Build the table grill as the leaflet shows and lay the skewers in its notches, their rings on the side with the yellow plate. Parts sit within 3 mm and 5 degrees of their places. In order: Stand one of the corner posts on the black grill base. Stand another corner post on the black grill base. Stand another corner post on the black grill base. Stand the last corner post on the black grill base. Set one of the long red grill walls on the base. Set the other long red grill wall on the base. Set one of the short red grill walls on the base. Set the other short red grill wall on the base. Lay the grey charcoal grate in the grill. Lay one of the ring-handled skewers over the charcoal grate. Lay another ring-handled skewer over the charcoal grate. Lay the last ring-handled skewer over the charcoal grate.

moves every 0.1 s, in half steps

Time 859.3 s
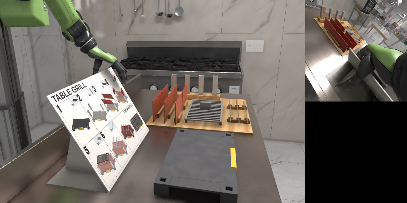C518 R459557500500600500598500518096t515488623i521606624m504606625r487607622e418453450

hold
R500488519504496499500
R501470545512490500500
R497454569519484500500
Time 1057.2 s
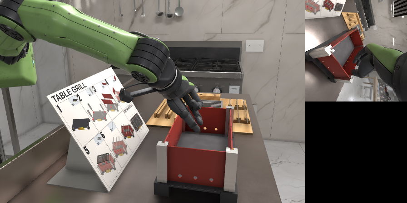C518 R527562400554584492516499599020t515529624i523564625m507564625r490540566e435497397

B500500501
B500500507
B500500518
B500500530
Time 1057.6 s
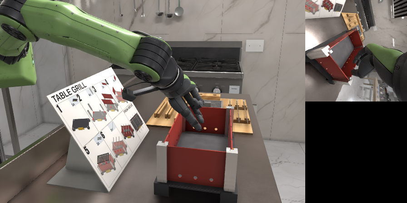C518 R529562403554584493514498599020t515529624i523564625m507564625r490540566e437497398

R502500503 B500500540
R502500506 B500500549
B500500557
B500500565
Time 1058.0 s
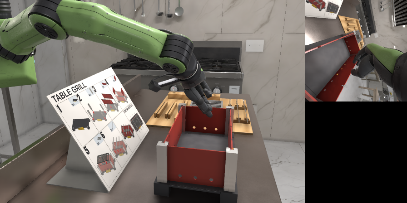C518 R541562428554584501501499600020t515529624i523564625m507564625r490540566e450497410

B500500571
B500500576
R499498503 B500500580
R499498503 B500500582
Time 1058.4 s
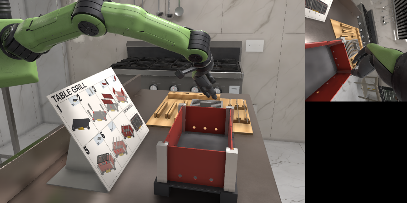C518 R551562464553584511482499598020t515529624i523564625m507564625r490540566e467497433

B500500583
B500500583
B500500581
B500500577
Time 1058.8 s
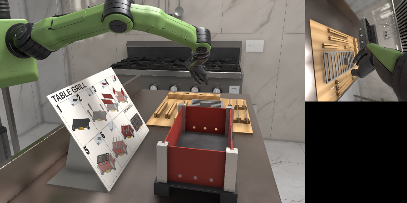C518 R552562518548584525456499590020t515529624i523564625m507564625r490540566e479497461

B500500571
B500500565
B500500558
B500500550
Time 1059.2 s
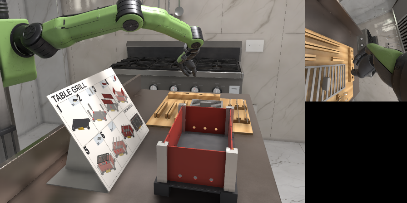C518 R545562556543584534440499580020t515529624i523564625m507564625r490540566e484497486

R501500497 B500500540
B500500530
B500500519
R501500497
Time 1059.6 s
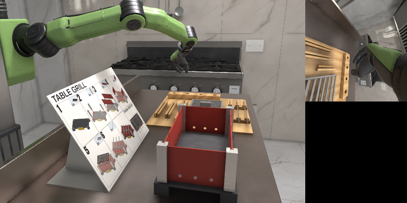C518 R539562573539584538432499574020t515529624i523564625m507564625r490540566e484497498

R502500496
hold
hold
hold
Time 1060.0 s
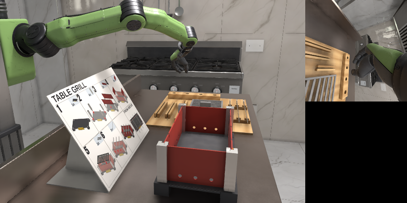C518 R539562573539584538432499574020t515529624i523564625m507564625r490540566e484497498

hold
R524522482497526509500t500499500i500501500m500501500
R551544462491552520500
R562558448491566523500
